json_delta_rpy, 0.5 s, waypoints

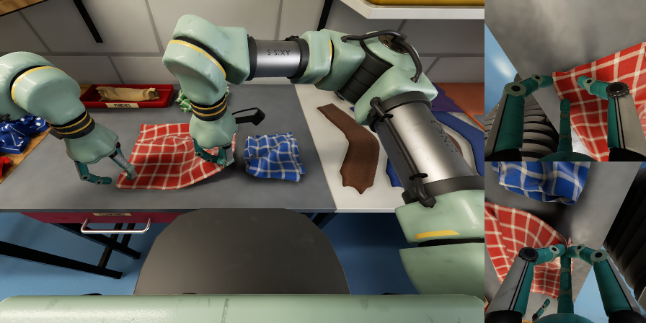R 381 56 866, 9 -1 -100, -94 33 -9, 0, tips 0 -8 144, 4 7 143, -7 5 144. L 370 322 819, 0 0 -100, 98 21 0, 44, tips 0 30 146, 26 -15 146, -26 -15 147. Base. Head 0 52. Camera 100 2 1207, 62 0 -79, 0 -100 0

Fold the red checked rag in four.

{"right": {"position": {"x": -0.1, "y": -0.1, "z": 0.0}, "grip": 0.16, "thumb": {"thumb_x": 0.0, "thumb_y": 21.6, "thumb_z": -13.9}, "index": {"index_x": -23.3, "index_y": -17.5, "index_z": -21.8}, "middle": {"middle_x": 26.8, "middle_y": -16.3, "middle_z": -23.1}}, "left": {"position": {"x": -1.9, "y": -1.5, "z": -21.2}, "rotation": {"roll": -0.1, "pitch": 0.2, "yaw": 0.4}, "grip": 0.32, "thumb": {"thumb_x": 0.0, "thumb_y": 0.3, "thumb_z": 0.0}, "index": {"index_x": 0.4, "index_y": -0.3, "index_z": 0.0}, "middle": {"middle_x": -0.4, "middle_y": -0.3, "middle_z": 0.0}}, "head": {"pan": 0.2, "tilt": -0.6}}
